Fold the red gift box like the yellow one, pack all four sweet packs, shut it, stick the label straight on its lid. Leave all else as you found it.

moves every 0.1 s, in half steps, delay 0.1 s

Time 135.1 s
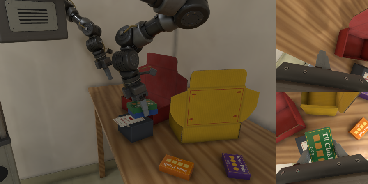C520 R506589436527595514546499411065e539494409 L460587539536593505563480425000e392488565

R509492643503488500500e476482559
R510496642501488498500e473488560
R510502639501486498500e465506558
R511508637500486500500
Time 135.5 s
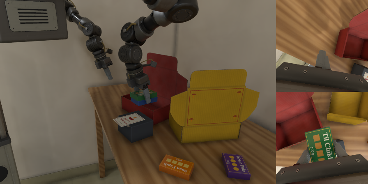C520 R508588464526595516554500416065e534490422 L460587540536593505563480425000e392488565

R511516637502488501500
R510520639503488500500
R508524638503488500500
R500534624501488498500
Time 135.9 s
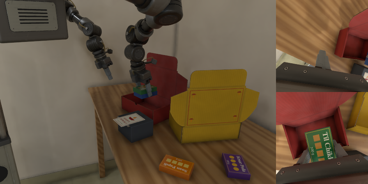C520 R510592492524595519562500421065e525493434 L460587539536593505563480425000e392488565

R486550589
R475574551
R483598520
R493604502
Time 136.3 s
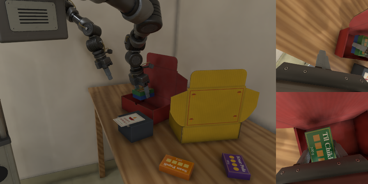C520 R508603509523595519565500424065e510501446 L460587540536593505563480425000e392488565

R501580496
R501550496
R501526496
R500514497500500500511
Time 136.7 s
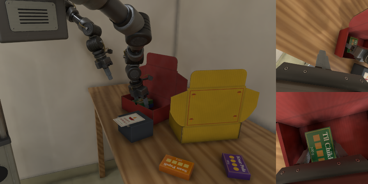C520 R507618509523595520565500424065e501512447 L460587540536593505563480425000e392488565

hold
R500502497
hold
R501486498
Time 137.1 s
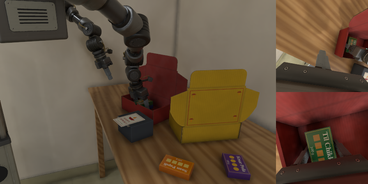C520 R507619509523595520565500424076e500514447 L460587540536593505563480425000e392488565

R501452498
R500418500e547436500
R500404500
R501412478500504500514
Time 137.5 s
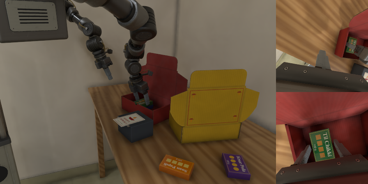C520 R507608509523595520565500424076e505507447 L460587540536593505563480425000e392488565

R503436428499512502500
R508462382499518502500
R510478358500520503500
R509486353499520504500e573492415
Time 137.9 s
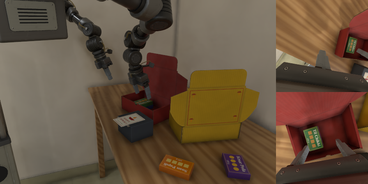C520 R508596493525595518558501419090e519498440 L460587540536593505563480425000e392488565

R507492352498522503500e564494416
R509498353498522503500e554498416
R509500353498522503500
R515500352498522503500
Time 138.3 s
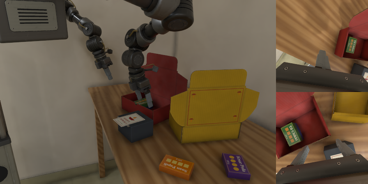C520 R510594465525596515546502411090e532497422 L460587540536593505563480425000e392488565

R515500352498522503500
R518500354498524503500
R520502355499528504500
R522510359499536504500e524502376
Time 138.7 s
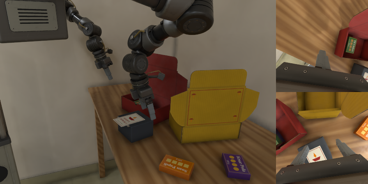C520 R513594435525596510531502405090e541498402 L460587539536593505563480425000e392488565

R523522358498550506500e515504372
R530530361497560508500e505502365
R543536368498568509500e497496356
R562540379498570509500e489488363
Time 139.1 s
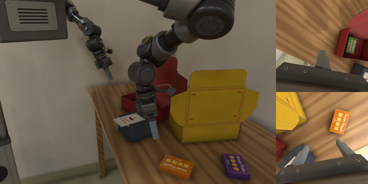C520 R518598407522598501495502400090e544498375 L460587540536593505563480425000e392488565

R585538398498566509500e485480385
R589528426500552507500e488478419
R557514463500528503500e492488460
hold
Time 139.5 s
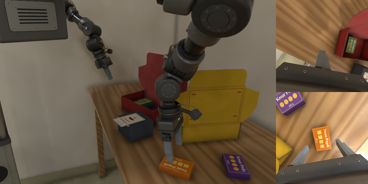C520 R534605388515599493455500411090e542495352 L460587539536593505563480425000e392488565

hold
R496498502500500500500
R497500500
R499526502
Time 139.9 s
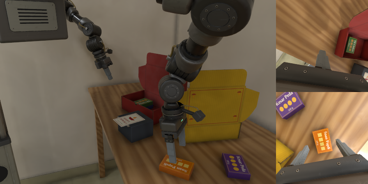C520 R534605388515599492454500411090e541495350 L460587540536593505563480425000e392488565

R498558506500498500494
R498568506
R499556504
R499534502500500500494
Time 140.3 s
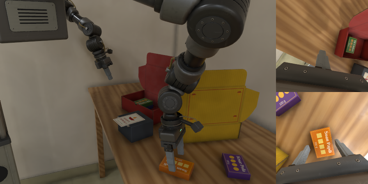C520 R534616389515599492455500411084e540500354 L460587539536593505563480425000e392488565

R497520500
R500508500
hold
hold
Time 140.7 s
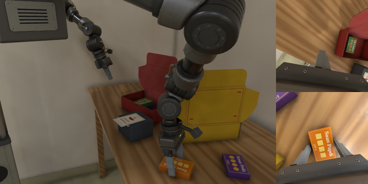C520 R534619389515599492455500411078e540504355 L460587539536593505563480425000e392488565

R500500500500500500494
hold
R498500499500500500494
hold
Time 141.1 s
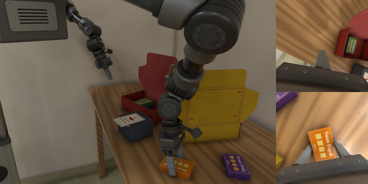C520 R534620389515599492455500411067e540504355 L460587540536593505563480425000e392488565

R500500500500500500494
hold
R500498500
R500494500
R500488500500500500494
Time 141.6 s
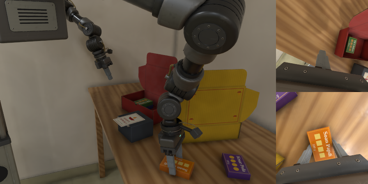C520 R534619389515599492455500411065e540504355 L460587540536593505563480425000e392488565

R500460500
R500432500e510456483
R500436500
hold
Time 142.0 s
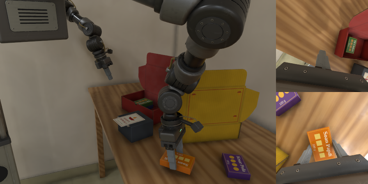C520 R534612389515599493455500411065e541499353 L460587540536593505563480425000e392488565

hold
hold
R500500500
R489482504500494500500
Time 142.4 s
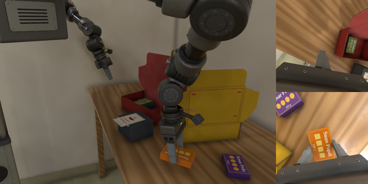C520 R534608389515599492455500411065e541497352 L460587540536593505563480425000e392488565

R465440514500480500500
R437414531501470498500
R415422552500464500500e519482566
R403448570498462499500e521506623
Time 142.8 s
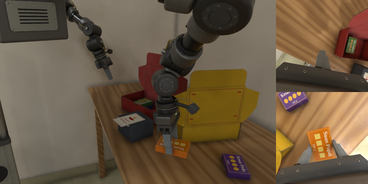C520 R528599392516599495465501406065e542493352 L460587539536593505563480425000e392488565

R400468588498460499500e514522667
R410482602500462500500e497522686
R427490615499462502500e483498696
R449492624499462502500e470486672
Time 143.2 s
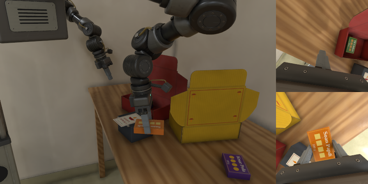C520 R509591408518598499491501400065e545496381 L460587540536593505563480425000e392488565

R470494632500462500500
R490498634500464500500
R517504632500464500500
R537506629502462501500
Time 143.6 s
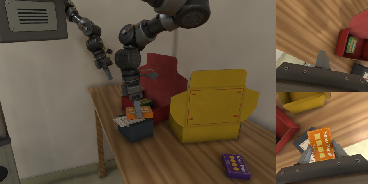C520 R502590434517598502517499402065e539493410 L460587540536593505563480425000e392488565

R551508630503462500500
R555508625503464500500
R556508623501464498500
R557508624501464498500
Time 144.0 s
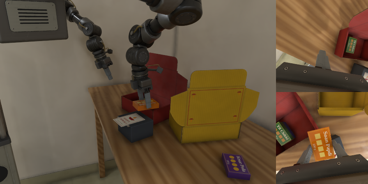C520 R511592460515599507542500409065e536492418 L460587539536593505563480425000e392488565

R557508624501464498500
R547518612502470501500
R516538579502482501500
R490568540
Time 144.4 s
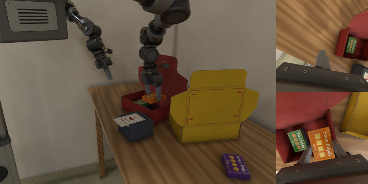C520 R521594485513599510562500422065e529492430 L460587540536593505563480425000e392488565

R487596515
R494602501
R501582496
R502552497
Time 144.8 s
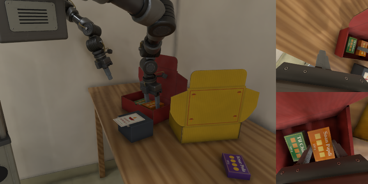C520 R520611491512599511565500424065e520504435 L460587540536593505563480425000e392488565

R501528496
R500512497501500498512
R500506497
hold
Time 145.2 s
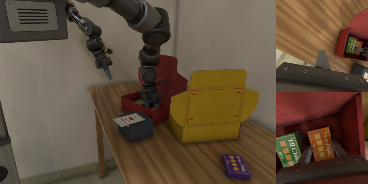C520 R520618491514598512565500424065e517509436 L460587540536593505563480425000e392488565

hold
hold
hold
hold
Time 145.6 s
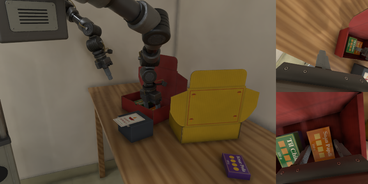C520 R520619490513598512565500424077e516510436 L460587540536593505563480425000e392488565

hold
R500462500
R500426500e535440496
R502402501
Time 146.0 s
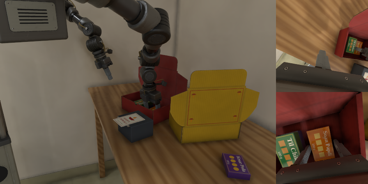C520 R520617490513598511565500424077e518509435 L460587540536593505563480425000e392488565

R496404492499500502514
R485412457
R470426419500498500500
R459452390501494498500
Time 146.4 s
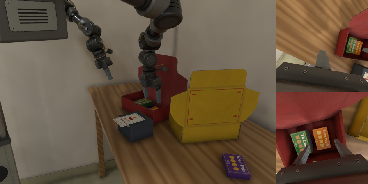C520 R519597488513598512565500424089e527494432 L460587540536593505563480425000e392488565

R453474378501490498500
R448492375500488500500e535496436
R445498375500488500500
R447502376500488500500
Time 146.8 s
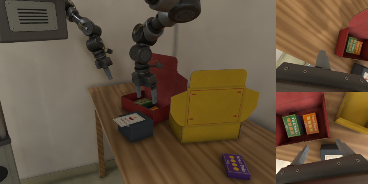C520 R509590462513598514570501428091e538490415 L460587539536593505563480425000e392488565

R450504372501486498500
R464504370503486500500
R480502369503486500500
R502504370503484500500e526514357
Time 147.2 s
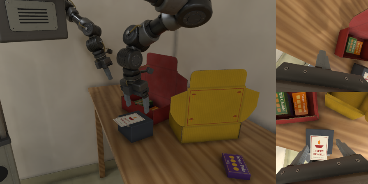C520 R500591440513598516575501434091e541494404 L460587540536593505563480425000e392488565

R520506371501482498500
R544508376501482498500
R564510386503482500500
R585512398504482498500
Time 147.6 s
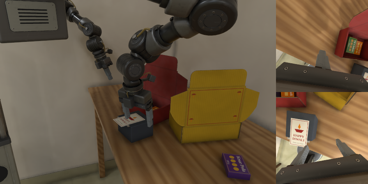C520 R504592414512597519582501443091e544496368 L460587540536593505563480425000e392488565

R598512411504482498500
R608512428504482498500e456454381
R615512441504482498500e467460423
R625514458504482498500
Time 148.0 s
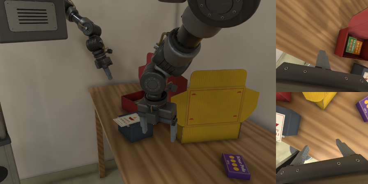C520 R522594395510597522589501454091e535488332 L460587539536593505563480425000e392488565

R631516470504482498500
R632516483504482498500
R633516488502482497500
R630518496502482497500
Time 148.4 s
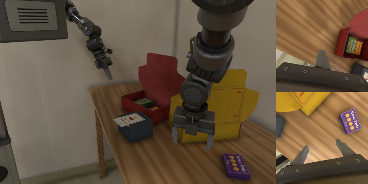C520 R551598388508596527594501467091e534485329 L460587539536593505563480425000e392488565

R629522503502482497500
R629528513504484498500e532528581
R619532521502486497500e532536595
R577522517502490497500
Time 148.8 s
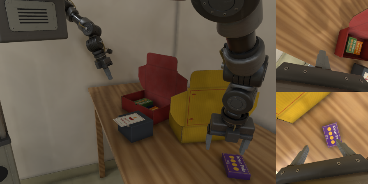C520 R574602388506595530597501477091e538489339 L460587539536593505563480425000e392488565

R528510509
R501502498
hold
hold
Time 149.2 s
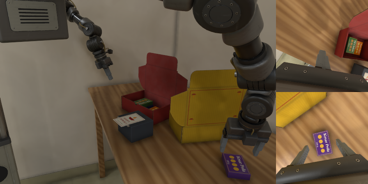C520 R584605391505595531598500482091e541493348 L460587540536593505563480425000e392488565

R500500500
hold
R502500501
hold
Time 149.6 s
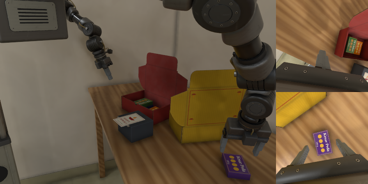C520 R584605391506595531598500482091e541493348 L460587540536593505563480425000e392488565

R500500500
hold
hold
hold
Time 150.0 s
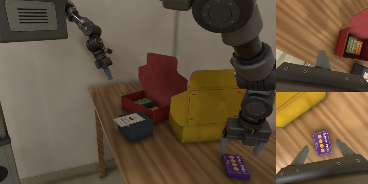C520 R584605391506595531598500482091e541493348 L460587539536593505563480425000e392488565

R496534499
R491566498500500500494
R490572497
R498552499
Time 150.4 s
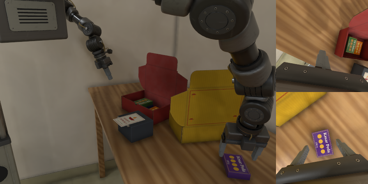C520 R583611390505595531598500482091e540498351 L460587539536593505563480425000e392488565

R500532500500500500494
R500518500
R498506499
hold
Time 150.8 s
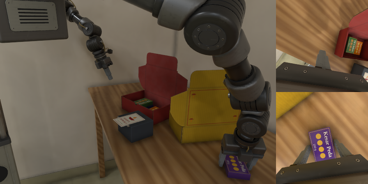C520 R583619390505595531598500482078e539504355 L460587540536593505563480425000e392488565

hold
R500500500500500500494
hold
R500500500500500500494
